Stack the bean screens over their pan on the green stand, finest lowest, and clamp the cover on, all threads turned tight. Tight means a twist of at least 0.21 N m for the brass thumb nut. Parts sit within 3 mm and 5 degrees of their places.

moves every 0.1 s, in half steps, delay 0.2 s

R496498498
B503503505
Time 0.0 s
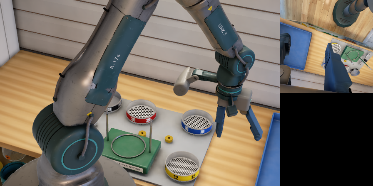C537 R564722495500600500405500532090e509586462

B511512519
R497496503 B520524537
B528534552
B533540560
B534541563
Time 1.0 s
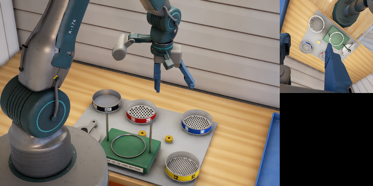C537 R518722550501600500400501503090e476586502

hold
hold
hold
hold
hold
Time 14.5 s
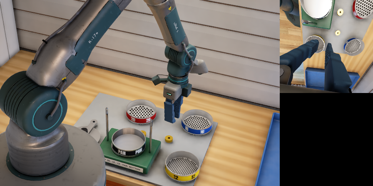C537 R541761554499600500549501587024e503615520

R545578481
R530582486
R514576492
R504562496
R499538499
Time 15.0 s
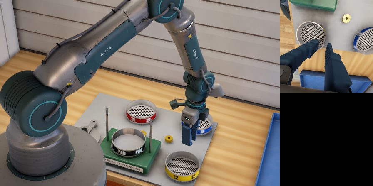C537 R552780549499600500549501587024e514630521

R499516499501500499500
hold
hold
hold
hold
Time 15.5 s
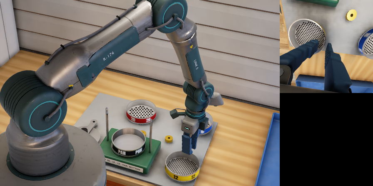C537 R553787549500600500549500587024e517638522

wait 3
R496512496
R496526496
R496540496
R497544497
R497536497
R497522494
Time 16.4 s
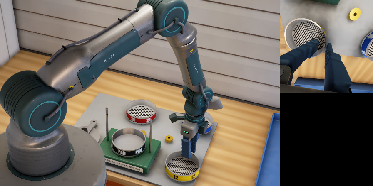C537 R552793549500600500549500587024e518643523

R497508494
hold
hold
R497496500500500500476
hold
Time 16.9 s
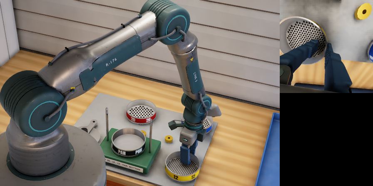C537 R552799548500600500549500587024e519648524

R499498499
hold
hold
hold
R499482499
R499462499
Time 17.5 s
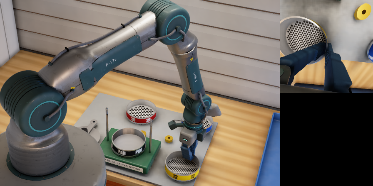C537 R552799548500600500549500587003e519648524

R497432497
R494408497
R492392500
R489388502
R483388505
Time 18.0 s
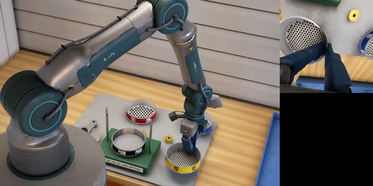C537 R552786548500600501549499587003e516637522

R474390507
R466396510
R458404514
R448420518
R435438522
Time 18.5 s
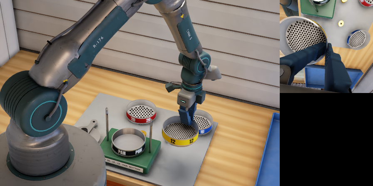C537 R545755550500600500549499587003e501610516

R423456525
R411468530
R404476534
R404484534
R414504531
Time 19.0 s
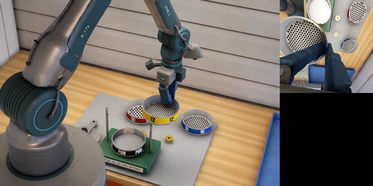C537 R528742557500600500549500587003e489601516

R427526524
R446556518
R464582511
R481598506
R493602501
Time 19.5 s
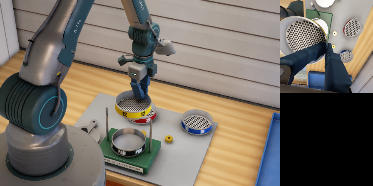C537 R506750566500600500549500587003e481604527

R497590497
R497570497
R497542497
R497518497
hold
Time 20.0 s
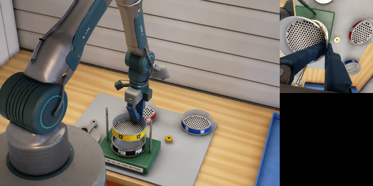C537 R505773566500600500549500587003e486619537

hold
hold
hold
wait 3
R497508500
R497518503
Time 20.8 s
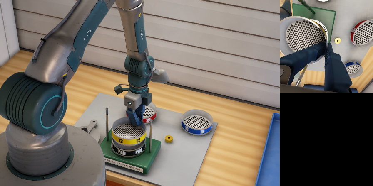C537 R505775566500600500549500587003e487621538

R497520503
R499518501
R499514499
R499510499
R497504497
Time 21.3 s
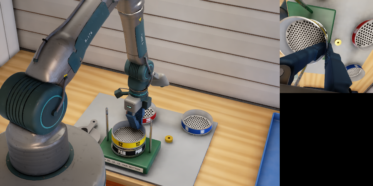C537 R505781567500600500549500587003e488626541

R497500497
hold
hold
R497502497500500500518
hold
hold
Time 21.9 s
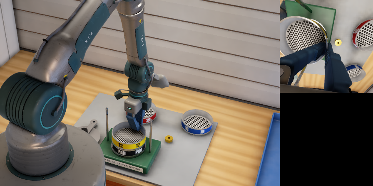C537 R505781567500600501549500587003e488627541

hold
R499488499
R500472500
R501456501
R504442504500498500500
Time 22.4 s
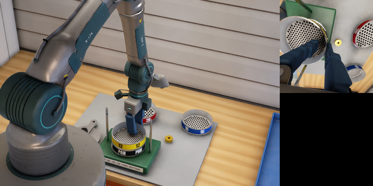C537 R505781567500600500549500587024e488627541

R514440512500490500500
R530450524500480500500
R548468540500466500500
R563484553500448500500
R571494559500434500500
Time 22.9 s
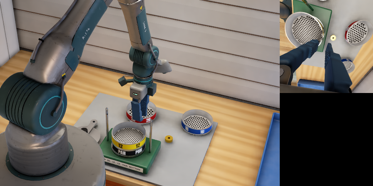C537 R512767573500600500535500594024e487618536

R575502561500428500500
R575508561501426499500
R575512561503426500500
R574518562503428500500
R573524561501428499500
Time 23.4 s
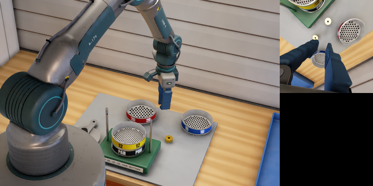C537 R531768588500600499476500597024e494629539

R567532555501434499500
R558542548503446500500
R540550534503464500500
R520556519501482499500
R507548507503494497500
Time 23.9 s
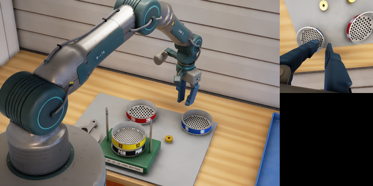C537 R549778603499600499426500567024e502653543

R500530500
R499510499501500499500
hold
R497498497
hold
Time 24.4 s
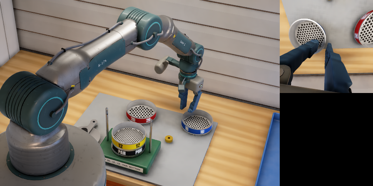C537 R551787605500600500422500563024e503666545

hold
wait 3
R497510497
R499526496
R499540496
R500544497
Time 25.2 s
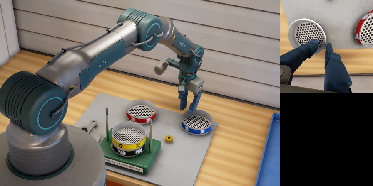C537 R551789605500600500422500563024e503667545

R500536497
R502522496
R500508494
hold
hold
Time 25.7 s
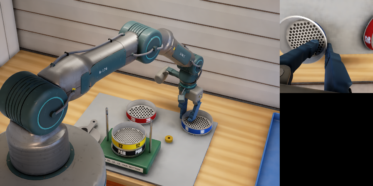C537 R552799605500600500422500563024e504677545

R499496499500500500476
hold
R497496497
hold
hold
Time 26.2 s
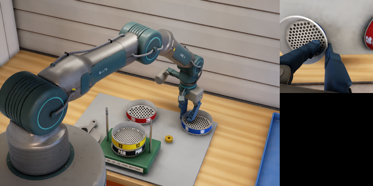C537 R552799605500600500422500563002e504678545

hold
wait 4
R496494498
hold
hold
hold
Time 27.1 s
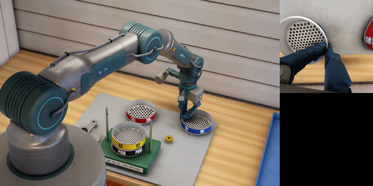C537 R552799605499600500422499563002e504678545

R497480497
R497462497501502499500
R495434494501508499500
R489414488499516499500
R480402481497530500500
R467406473499546501500
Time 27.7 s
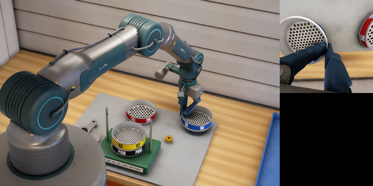C537 R551792605500600501424499565002e504669545

R456408464500558500500
R448412455497562500500
R440416449497564500500
R434424446497566500500
R430430442499566501500
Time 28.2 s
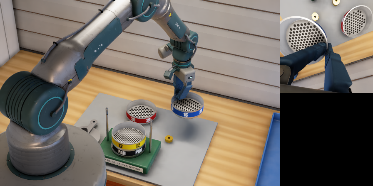C537 R542768597500600501459499591002e499638540

R427436439499566501500
R425440436497566500500
R423444438497562500500
R427454439499550501500
R433470442499536501500
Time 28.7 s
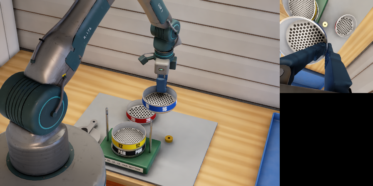C537 R524750582501600501521499598002e487612531

R442500452497522503500
R453530464
R467566473499502501500
R480588481
R488586490
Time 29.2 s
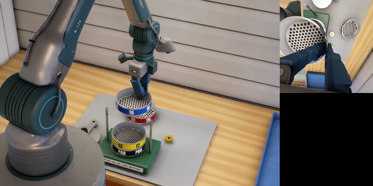C537 R508747568500600500549500587002e480602525

R493570495
R497542497
R497516497
R497500497
R497498497
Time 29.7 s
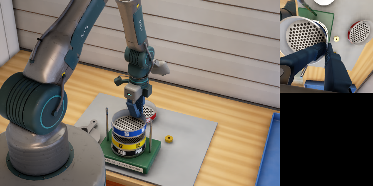C537 R505767566500600500549500587002e485615535

hold
hold
hold
hold
hold
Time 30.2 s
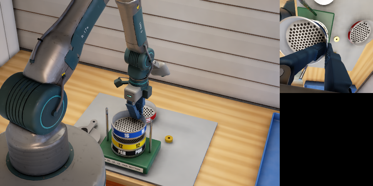C537 R505768566500600501549500587002e485615535

hold
hold
R499498499
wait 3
R496508501
R496518504
R497520503
R500516500
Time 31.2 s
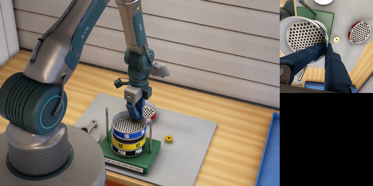C537 R505770567500600500549500587002e486617537

R499514499
R497510497
R497504497
hold
hold
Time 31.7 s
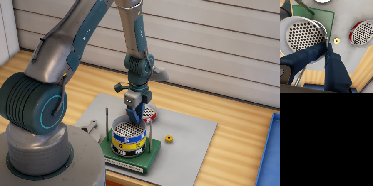C537 R505774567500600501549499587002e487620538

R497502497499500499518
hold
hold
hold
hold
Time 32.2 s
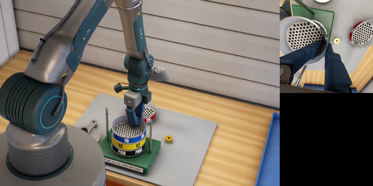C537 R505775567500600500549500587023e487621538

hold
R499488499
R500474500
R501458504
R501448507
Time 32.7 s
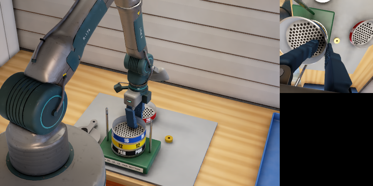C537 R505773567500600500549500587024e486620538

R505454523500502500500
R514472547500506500500
R521494573500512500500
R526512593500518500500
R527524600500522500500
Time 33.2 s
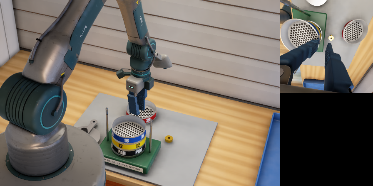C537 R508764578500600500553500585024e484617537

R527528600500522500500
R529528599501522499500
R529530599501522499500
R526536593501520499500
R524544584503516497500
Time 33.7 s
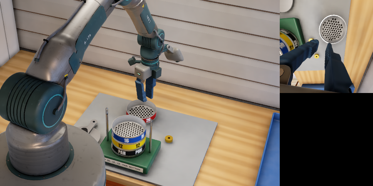C537 R517772605499600499569501572024e485638549

R519548564504512499500
R510552537
R502544514
R500528503501500499500
R499510499
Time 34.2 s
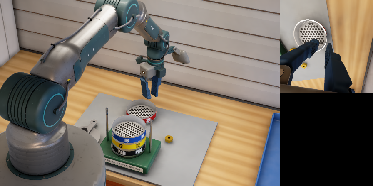C537 R521785620499600499576501566024e487661555

hold
R497498497501500499500
hold
hold
hold
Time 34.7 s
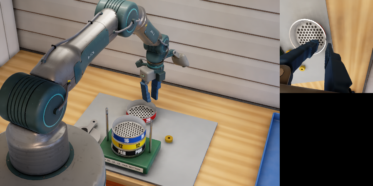C537 R521787620500600500576500565024e487662555

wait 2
R497510497
R499526496
R499540496
R499544499
R496536496
R495524494
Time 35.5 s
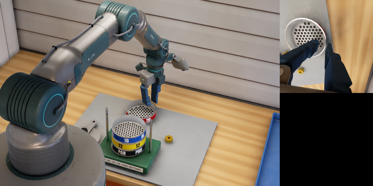C537 R521794620500600500576500565024e487670555

R496508496
hold
hold
R497498497500500500476
hold
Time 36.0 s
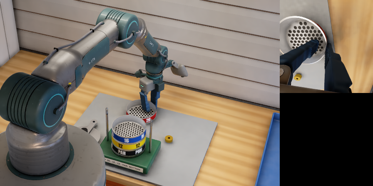C537 R521799620500600500576500565024e487672555

hold
R499496499
hold
hold
hold
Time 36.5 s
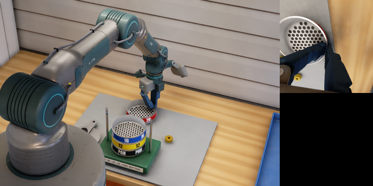C537 R521799620500600500576500565003e487673555

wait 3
R497494497
hold
R497494497
hold
hold
R497482497
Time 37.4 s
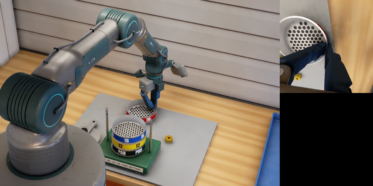C537 R521799620500600500576500565003e487672555

R497464497
R497436494500498500500
R496416490500496500500
R494406481500492500500
R490410471499490501500
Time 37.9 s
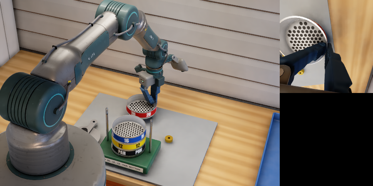C537 R520790619500600501575499566003e487665555

R489418461499488501500
R486426453499486501500
R481436441499486501500
R479444433499488501500
R478452423499486501500
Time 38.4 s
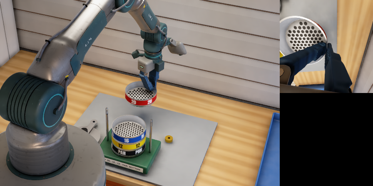C537 R517767609500600501566499575003e485635548

R475460414499484501500
R473468406497484500500
R470472400496484501500
R469474398497486503500
R471478401499488501500
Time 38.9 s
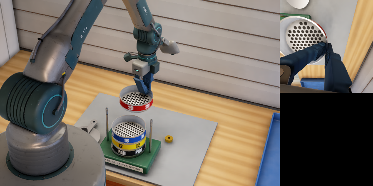C537 R511758588501600501556499583003e483618539

R475488417499492501500
R480500437497496500500
R487518466
R495528488
R499524499499500501500
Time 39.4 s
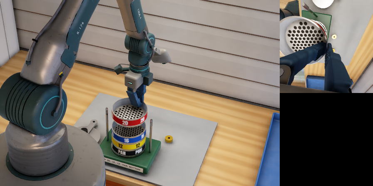C537 R505756566501600501549499587003e481607530

R499510499
R497500497
hold
hold
hold
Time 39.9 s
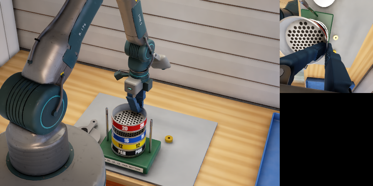C537 R505760566500600500549500587003e483610532

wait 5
R497498497
hold
hold
hold
R497508503
R497518506
R497522503
